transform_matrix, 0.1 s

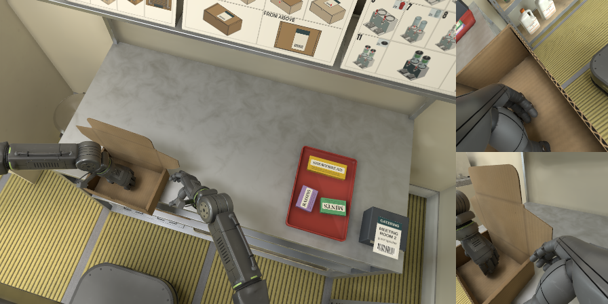R 471 -178 880, -28 62 -73, 95 31 -10, 66, tips 12 0 104, 17 78 105, 3 78 105, -10 79 103, -23 80 90. L 475 35 741, -1 30 -95, -3 95 30, 35, tips 13 -15 105, 18 -63 105, 3 -63 105, -11 -64 102, -23 -65 91. Base. Camera 248 -393 1829, 38 9 -92, 28 -96 2
right matrix: -0.166 0.946 -0.278 0.471 0.718 0.309 0.624 -0.178 0.676 -0.096 -0.731 0.880; gripper: 0.066; thumb: 0.012 0.000 0.104; index: 0.017 0.078 0.105; middle: 0.003 0.078 0.105; ring: -0.010 0.079 0.103; little: -0.023 0.080 0.090
left matrix: -1.000 -0.029 -0.008 0.475 -0.031 0.954 0.299 0.035 -0.001 0.299 -0.954 0.741; gripper: 0.035; thumb: 0.013 -0.015 0.105; index: 0.018 -0.063 0.105; middle: 0.003 -0.063 0.105; ring: -0.011 -0.064 0.102; little: -0.023 -0.065 0.091
base: 0.000 0.000 0.000

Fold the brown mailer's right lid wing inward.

right matrix: 0.010 0.976 -0.220 0.479 0.676 0.155 0.720 -0.185 0.737 -0.156 -0.658 0.881; gripper: 0.065
left matrix: -1.000 -0.029 -0.008 0.474 -0.030 0.949 0.314 0.037 -0.001 0.314 -0.949 0.732; gripper: 0.046; index: 0.019 -0.084 0.104; middle: 0.003 -0.064 0.105; ring: -0.010 -0.063 0.102
